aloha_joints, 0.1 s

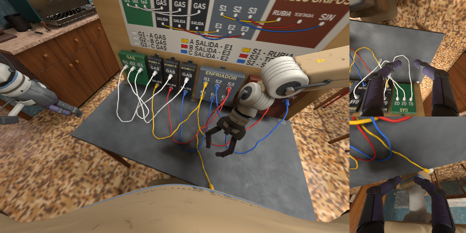R joints 109 34 -124 120 -44 24 -49, 255 -152 123, -34 34 -88, -71 -71 0, 26, tips 0 -22 146, 0 21 147. L joints 142 62 -124 130 -78 16 55, 340 363 241, 21 -4 -98, 17 99 0, 27, tips 0 22 146, 0 -22 146. Torso joints 528. Base. Head 0 54. Camera 92 1 567, 58 0 -81, 0 -100 0
[2.479, 1.075, -2.156, 2.262, -1.363, 0.272, 0.959, 0.21, 0.000, 0.022, 0.146, 0.000, -0.022, 0.146, 1.910, 0.596, -2.158, 2.102, -0.772, 0.420, -0.847, 0.21, 0.000, -0.022, 0.146, 0.000, 0.021, 0.147, 0.528, 0.000, 0.000, 0.000, -0.001, 0.944]

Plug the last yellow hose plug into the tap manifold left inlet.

[2.480, 1.075, -2.156, 2.262, -1.363, 0.272, 0.959, 0.21, 0.000, 0.022, 0.146, 0.000, -0.022, 0.146, 1.899, 0.471, -2.165, 2.118, -0.807, 0.445, -1.023, 0.21, 0.000, -0.022, 0.146, 0.000, 0.021, 0.146, 0.528, 0.000, 0.000, 0.000, -0.002, 0.942]
